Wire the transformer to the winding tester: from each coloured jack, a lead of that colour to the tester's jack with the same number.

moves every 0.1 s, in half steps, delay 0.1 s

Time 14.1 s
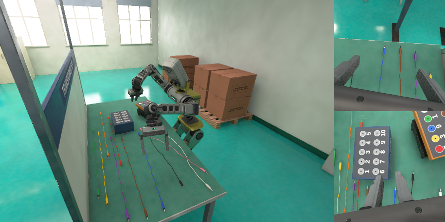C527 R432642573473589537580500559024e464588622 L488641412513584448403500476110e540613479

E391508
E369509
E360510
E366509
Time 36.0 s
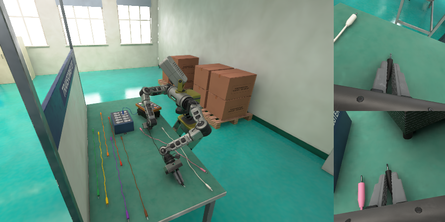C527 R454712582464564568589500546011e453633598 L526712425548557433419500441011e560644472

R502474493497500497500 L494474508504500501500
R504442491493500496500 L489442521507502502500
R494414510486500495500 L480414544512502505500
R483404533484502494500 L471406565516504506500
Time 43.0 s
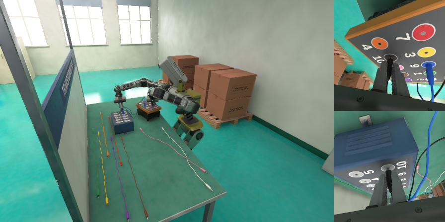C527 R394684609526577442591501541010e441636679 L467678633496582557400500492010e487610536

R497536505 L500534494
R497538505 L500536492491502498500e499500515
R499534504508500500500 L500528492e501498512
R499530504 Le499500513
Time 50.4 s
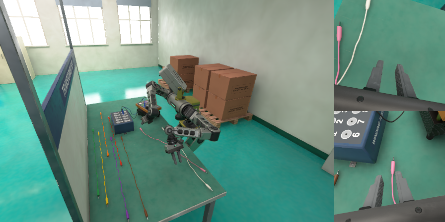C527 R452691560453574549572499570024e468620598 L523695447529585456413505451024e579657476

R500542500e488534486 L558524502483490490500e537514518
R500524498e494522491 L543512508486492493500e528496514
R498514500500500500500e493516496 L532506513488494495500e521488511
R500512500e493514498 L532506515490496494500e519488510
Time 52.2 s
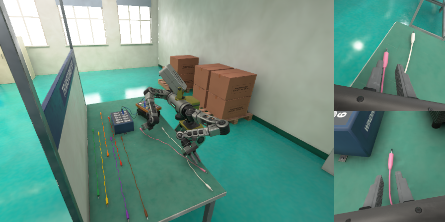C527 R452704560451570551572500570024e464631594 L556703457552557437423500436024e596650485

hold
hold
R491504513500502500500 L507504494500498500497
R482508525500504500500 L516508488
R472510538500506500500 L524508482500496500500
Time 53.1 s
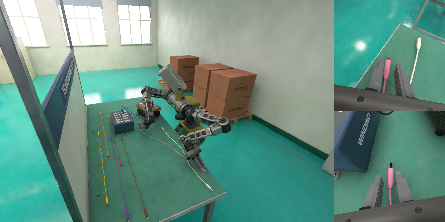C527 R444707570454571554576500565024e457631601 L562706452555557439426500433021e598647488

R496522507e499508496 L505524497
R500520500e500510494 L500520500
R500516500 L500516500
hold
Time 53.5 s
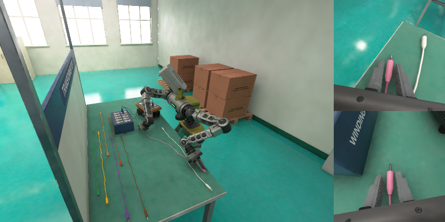C527 R442712572455571555577500564024e455633601 L565712451556557440427500432021e598647487

hold
R500504500500500500476 L500504500500500500479
hold
R500504500
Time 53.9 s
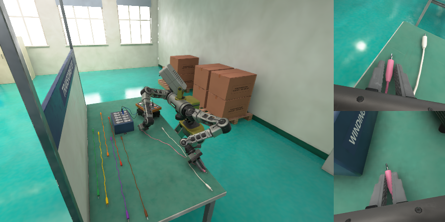C527 R442712572454570555577500564011e455633601 L565712451556556440427500432011e597647487

hold
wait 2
R507476494497500497500 L491476504503500503500
R510446491495500495500 L483446513508500508500
R500424502492500494500 L478428528514500515500
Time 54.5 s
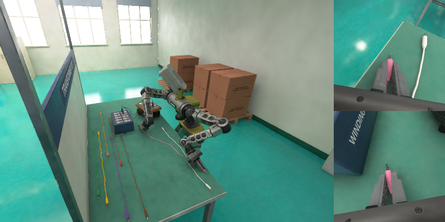C527 R443712572455570554577500564011e455632601 L565712451556557440427500432010e598647487

R492424516490498494500e493444553 L472428536522500521500e528478530
R485436524490498494500e492448558 L468438539527502526500e524468529
R484448527490498494500e491460556 L470448538528502528500e520466530
R483456525490500494500 L472454538528500528500e517468529
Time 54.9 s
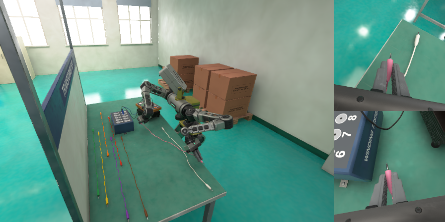C527 R442695574457576548576501565011e454622611 L558696458546573450427499432010e604643493

R482458525491500496500 L472454538528500528500e515470529
R482456525493498496500 L470454538528500528500e514468530
R483456525493498496500 L470456538527500526500e511470526
R483456525491498496500 L470456536527500526500e510476522
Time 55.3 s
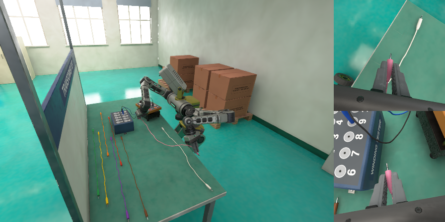C527 R438686580460581543576503565011e452615623 L552686466528590466427497432010e607636500

R482458525491498496500 L472454536528500528500e510480524
R482458525491500496500 L472454538528500528500e511492518
R483458525493500496500 L470454538526502529500
R483458525493498496500 L472454536528502528500
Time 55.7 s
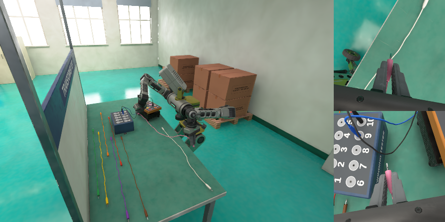C527 R435678585462585537575505566011e452612635 L547677473512598482427496432010e609632504

R482458525491498496500 L472454538528500528500
R482456527491500496500 L472456538528500528500
R484456527493500496500 L470456538528500528500
R483456525491498496500 L470454536527502526500
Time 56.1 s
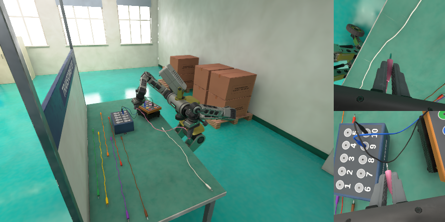C527 R431668591465588530575507566011e452610646 L540666482488599504428494431010e610635504

R482458525491498496500 L472454536527502526500
R482458525491498496500e508494539 L472454538528500528500
R483458525491498496500e509494537 L470454538526500529500
R482454527491498496500e510498539 L470454536526500529500e497524486
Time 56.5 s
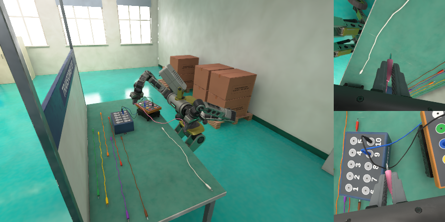C527 R427658596467591524574509567011e453609655 L534656490469592524428494430010e610638502

R481450532488498495500 L468454539528502528500
R486446534484498494500 L463454542528502528500
R489444540478496495500 L458452546528500528500
R497444546472496497500 L448452548525500527500e483528471
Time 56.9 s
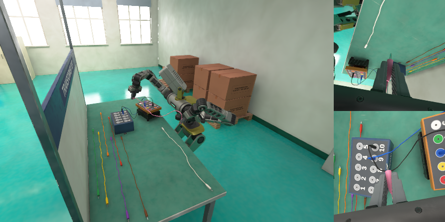C527 R424648603471594515573513567011e454610664 L527646499451577541429492430010e609643500

R504446549468494496500 L442454549523500525500e469538456
R512454547464494497500 L442462547518500522500e462536454
R519462543462494497500 L443470543515500517500
R527470541462494497500 L444476539509500512500
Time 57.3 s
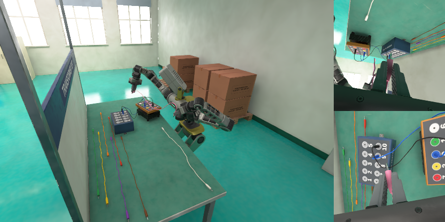C527 R424636613473596491571526565011e458614680 L515636509438559552431491428010e604649492

R530476538462494497500 L445482534506500509500
R531482535463494499500 L446486532503498505500
R535486533463494501500 L446490530501498504500
R536490530463494501500 L445494528e393538444
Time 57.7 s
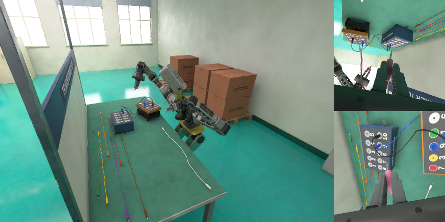C527 R430631621475590463568543559011e462625696 L503632517435552555432491428010e593651483

R533492527467494500500 L443496529498500500500e356550441
R521496517479496499500 L428496534496498499500e330540454
R508498506e507512511 L412494543495496497500e336510477
Re505498503 L399496550493498496500
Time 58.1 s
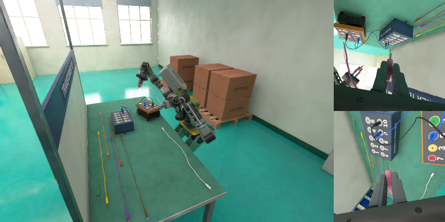C527 R437629627476578443566556550011e467637706 L490631523434553553432489427010e564659472

L392496554491498496500
L384496558491496496500
L381496559491496496500
R500500500498500500500 L381496559491496496500
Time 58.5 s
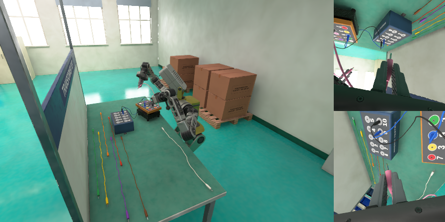C527 R437629626477579443566556550011e468637706 L467630534435558549433487427010e533654475

L380496557491498498500
R500500502 L382496556491498498500
L382498556491496496500
L380498557491496496500
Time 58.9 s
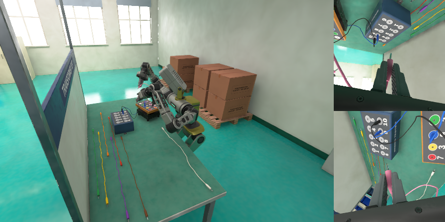C527 R437629627476578442566557549011e468637706 L442629547436564543434484426010e511646487

L380496557491496498500
R510498506492498500500 L396498546491498498500
R527498518477496499500 L424500533494498500500
R540498529465494499500 L440502525496498499500
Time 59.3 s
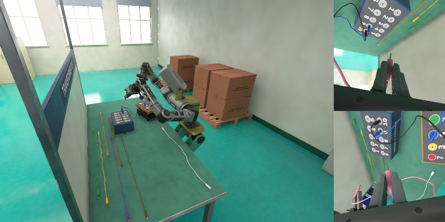C527 R438629627477577440566558549011e468638707 L418628559437569537435481426010e495638505

R547500534462492497500 L446506524498498499500
R550506537464490495500 L442514525497500495500
R555516540466488488500 L436524526496500493500
R553528540474486480500 L439538528498500490500
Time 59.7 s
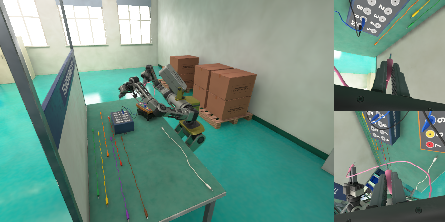C527 R447629634481559421565568535011e476656715 L405630564439571534436480426010e489634518

R547540534491482471500 L449554525500502490500
R534548522509480469500 L463562515501502487500
R520548514519482468500 L477560508503502487500
R510546508524484471500 L489554505503502489500
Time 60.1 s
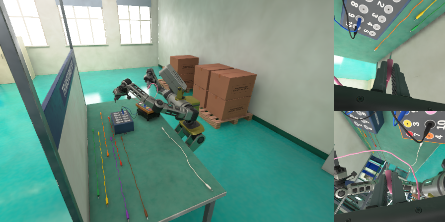C527 R457637641501553415572558537011e482669717 L395640570445576534433485427010e485634533

R505544503526484473500 L495554503501504489500
R502532501522488480500 L498544500502502491500
R500516502512494491500
hold
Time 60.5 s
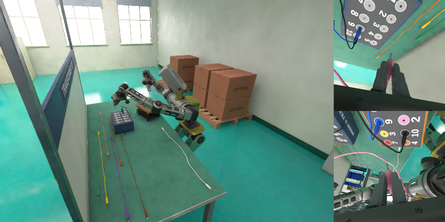C527 R459646642522564427576536554011e480665716 L393651571452580537431492428010e483638536

L500498500
hold
hold
hold
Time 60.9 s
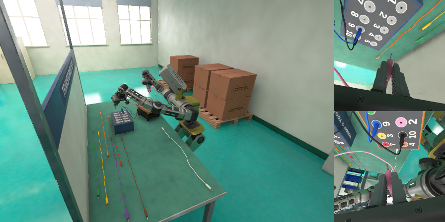C527 R459647642523565428576534555011e480664716 L393652570452580537431492428010e483638536

hold
L500498500
hold
hold
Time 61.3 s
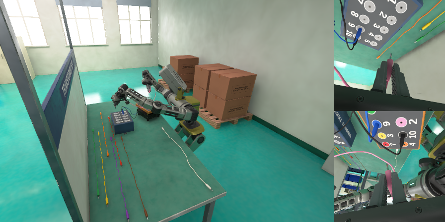C527 R459646642522565428576534555011e480664716 L393651570452580537431492428010e483638536

hold
hold
R500516500512494489500 L498522500501502496500
R502536501521488478500 L496546501502504491500
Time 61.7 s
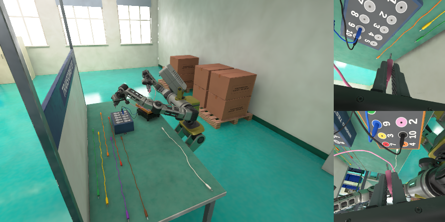C527 R459647642523566428576533555011e480664716 L393651570452580537431492428010e483638536

R502548501526484473500 L496558501503502489500
R502556501524484473500 L498558500502502491500
R502572501521488478500 L498572500500502494500e495538481
R500586502517492484500 L498586499501502496500e496550468
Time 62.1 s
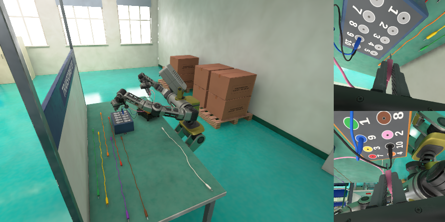C527 R459658642544571445573508567011e477660715 L392664571459582539429498430010e481643537

R500578502508496492500 L500578500
R500558502 L502558500501500498500
R502530500 L502528501
R500510500 L500508500
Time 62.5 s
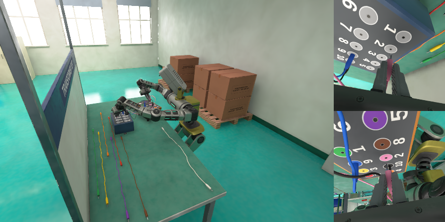C527 R459672643549571449572500569011e479663716 L392679571461583540429500430010e481653531

L500500500
hold
hold
hold
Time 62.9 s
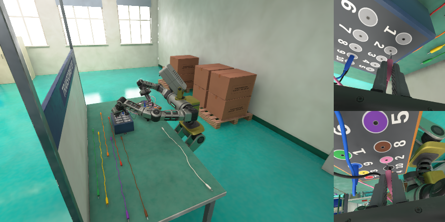C527 R459673643549571450572500569011e480663716 L392679571461583540429500430010e481653531

hold
hold
hold
hold
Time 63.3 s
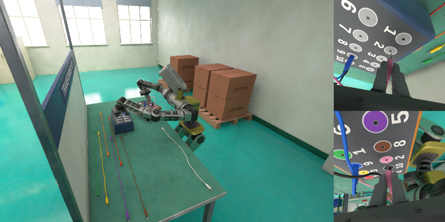C527 R459673643549571449572500569011e480663716 L392679571461583540429500430010e481653531

hold
R502506500 L500504502
R501510498 L503508503
R501512498 L502510501
R500512500 L500510500
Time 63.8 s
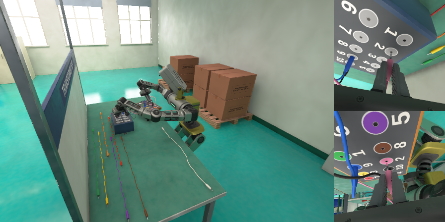C527 R460674643549571450572500570011e480663716 L393680571461583540429500430010e481654531

R500512500 L500510500
R498512500 L500510500
R500512500 L500512500
R500512500 L500512498
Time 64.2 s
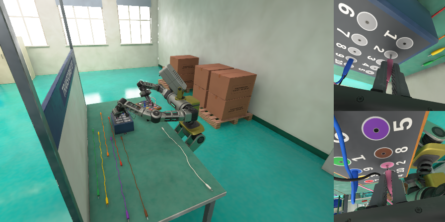C527 R460676643549571449572500570011e481664717 L392682571461583540429500430010e481656530

L500510498
hold
hold
hold
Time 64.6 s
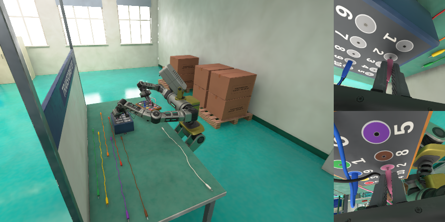C527 R460677643549571449572500569011e481664717 L392683571461583540429500430010e481657530

hold
R498508500502500501500 L501506498498500499500
R498516500 L501514496
R499524502505500503500 L503524495497500497500
R497530503505500505500 L502530493495500495500
R497528503 L502530493
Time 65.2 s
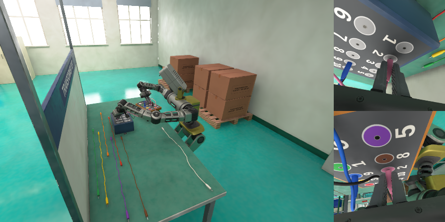C527 R460679643549571449572500569011e482665717 L392684571460582540429500430010e481658529

R497528503 L502530493
hold
hold
hold
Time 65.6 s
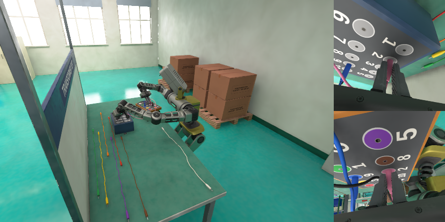C527 R459679643548571449572502569011e482665717 L393685571460582540428499430010e481658529

hold
R499518502507498502500 L501518496496498493500
R500508502506498499500 L499508496499498496500
R502502500504500499500 L500502498
R502498500 L500498498
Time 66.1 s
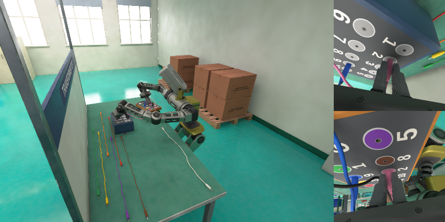C527 R459680643549571449572501570011e482665717 L393685571460582540429500430010e481659529

L500496498
hold
hold
R500500500500500500514 L499500496500500500514
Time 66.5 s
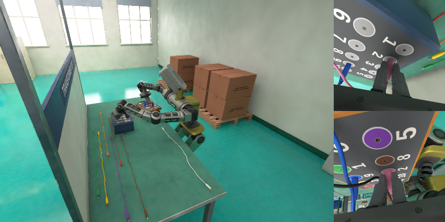C527 R459679643548572450572500569010e482665717 L392685571461583540429501430010e481658529

L497504497
L498504499
R499498502 L500498500
R497472503 L508474492
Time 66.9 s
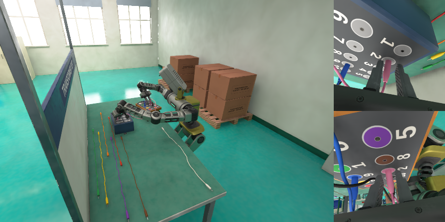C527 R459679643548572450572500569024e482665717 L392686571461583540429501430024e481658530

R493442498502500500500 L517448484
R481426472513502501500 L532422469498500500500
R464424439525506502500 L547408457498500499500e521456445
R453436411534508504500e405388431 L564412441495502497500
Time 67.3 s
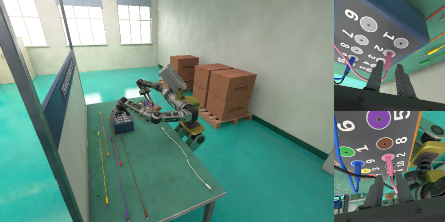C527 R457669641548573452572498569024e476659715 L396676567461583539429500429024e482654525

R450454397536510505500 L576428432493502496500
R448466391537512509500 L585440427491504496500
R450474389539512509500 L589446426491504496500
R458484391539512509500e450408366 L591450426490504494500
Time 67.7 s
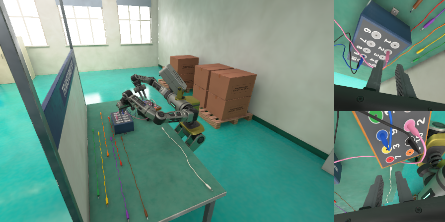C527 R448658623543584468576485563024e456635696 L409661555462585536429498430024e490647510

R471494398540512511500 L590454424490506494500
R488504408538514513500 L592460422488506495500
R502516417538514513500 L596466421486504493500e569470439
R518528430539514515500 L598482420485504491500e584458438
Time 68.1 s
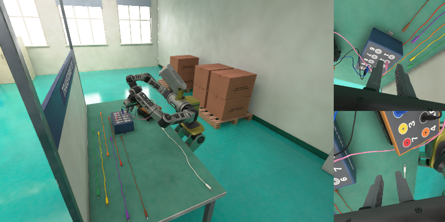C527 R441655601535593491583474550024e448619668 L428650539466589531426495433024e500645496

R532538438539514515500 L599498418483506490500e596466439
R546550445537514516500 L597522416481506488500e594476448
R558558453537512518500 L595540419478504487500e589496453
R573566461537512518500 L590556424478504485500e587506460
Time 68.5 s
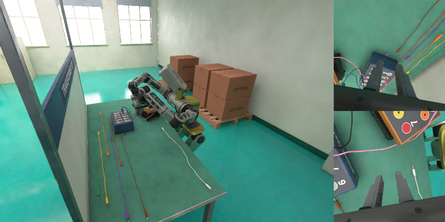C527 R447663585524595518591471530024e449612645 L451649520473594519423491436024e520638483

R583572467535514518500 L587566427478504485500e584512467
R588580474535512518500e539500400 L585570429478504485500
R591582475534512520500 L584570430477504483500
R593580475532512521500e535534392 L583572428477504483500
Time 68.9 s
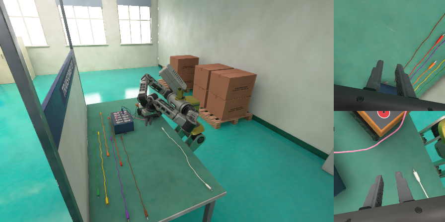C527 R464678577514589543596478515024e456611624 L470662504483599504421489440024e538641475

R593580477532510521500e517568395 L583572428476504485500
R587576478530510521500e511590403 L584572430476504485500
R580568480528508520500e516596414 L584572430477504483500
R562554485520506516500e523574435 L585568429477504483500
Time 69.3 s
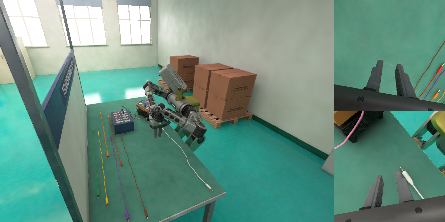C527 R484695572504578562600492503024e461623601 L488677488494599487418488445024e555649472

R543536489513504509500e518552458 L587562427475502483500
R521518495505504505500e506530482 L590554424475502482500
R506506499 L592550422472504480500
R500502500500500500500 L596540421472504478500
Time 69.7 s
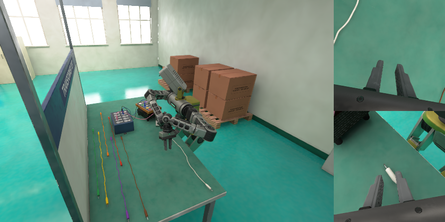C527 R493704570500571571600500499024e465636591 L507691473506595470415489448024e572656474

L596532421469502477500
L595524419469502477500
L594518421470502479500
L594516421470502479500
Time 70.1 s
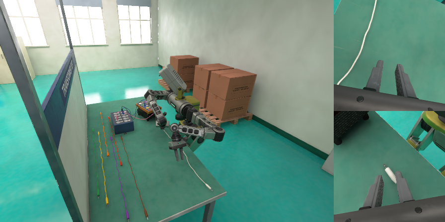C527 R493704570500571571600500499024e465636591 L528699455520584450412493453024e588659480

L592514422469502477500
L586512425472502478500e546494534
L578512433475502482500e541496531
L561510448480500486500e526496522
